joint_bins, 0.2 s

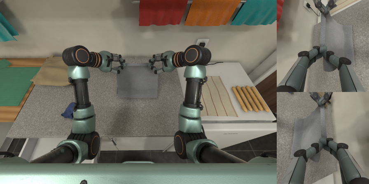R joints 22 -8 112 28 -97 1, 583 -67 388, 49 58 -64, 79 0 61, 0, tips 0 -7 145, 12 -1 145, -12 8 146. L joints 21 -7 113 28 -96 1, 582 80 389, 51 -57 -65, -78 0 -62, 0, tips 0 5 145, 12 2 144, -12 -8 147. Torso joints 840. Base. Head 0 56. Camera 125 0 829, 56 0 -83, 0 -100 0

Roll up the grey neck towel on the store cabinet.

127 127 122 126 135 124 0 128 128 128 128 128 128 128 128 128 128 128 122 125 133 125 0 128 128 128 128 128 128 128 128 128 128 128 128 128 128 128
